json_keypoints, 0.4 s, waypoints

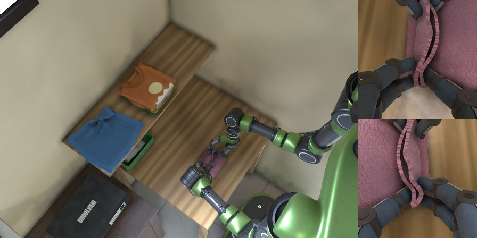R 477 -70 838, 40 53 -75, 88 0 47, 0, tips 0 -10 146, 12 8 147, -12 7 147. L 478 25 838, 40 -52 -75, -88 -1 -47, 0, tips 0 9 147, 12 -9 148, -12 -7 147. Base. Camera 188 499 2493, 29 -34 -90, -81 -58 -4
{"right": {"points": [429.6, -133.6, 928.3, 468.3, -69.9, 833.7, 486.2, -69.8, 843.3], "thumb": [0.0, -9.9, 146.4], "index": [11.5, 7.7, 147.2], "middle": [-11.5, 7.2, 147.1]}, "left": {"points": [429.3, 87.9, 928.0, 469.0, 24.8, 833.4, 486.7, 25.0, 842.8], "thumb": [0.0, 9.1, 146.6], "index": [11.5, -9.1, 147.6], "middle": [-11.5, -7.0, 147.1]}, "base": [0.0, 0.0, 0.000]}

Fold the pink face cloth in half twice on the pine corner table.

{"right": {"points": [438.7, -133.3, 931.4, 456.2, -69.7, 825.4, 516.7, -69.4, 857.8], "thumb": [0.0, -34.7, 145.2], "index": [11.5, 31.4, 146.5], "middle": [-11.5, 31.3, 146.4]}, "left": {"points": [438.6, 87.5, 932.7, 456.3, 24.3, 826.3, 518.0, 24.8, 859.2], "thumb": [0.0, 35.6, 145.3], "index": [11.5, -31.6, 146.4], "middle": [-11.5, -31.7, 146.4]}}
